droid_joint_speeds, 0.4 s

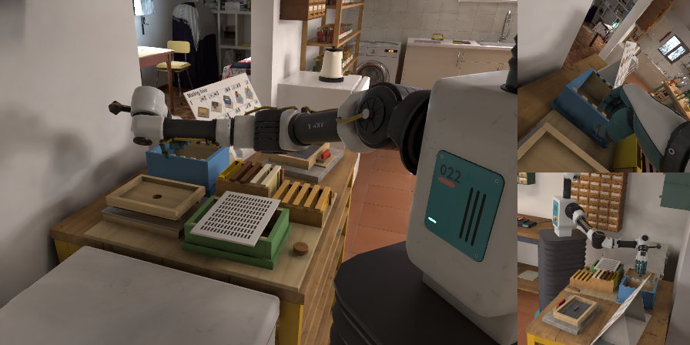R joints 14 68 64 17 -98 95, 254 -805 155, -11 -16 -98, -55 -81 19, 32, tips 15 24 124, 21 70 125, 4 70 125, -12 71 122, -28 73 109. Torso joints 368. Base. Camera 449 262 572, -37 -83 -42, -92 40 1

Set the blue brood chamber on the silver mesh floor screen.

[-0.06, 0.04, -0.03, 0.06, 0.06, 0.02, 0.67, 0.000, 0.000, 0.000, 0.000, 0.000, 0.000, 0.000, 0.000, 0.000, 0.000, 0.000, 0.000, 0.000, 0.000, 0.000, 0.000, 0.001, 0.000, 0.001]
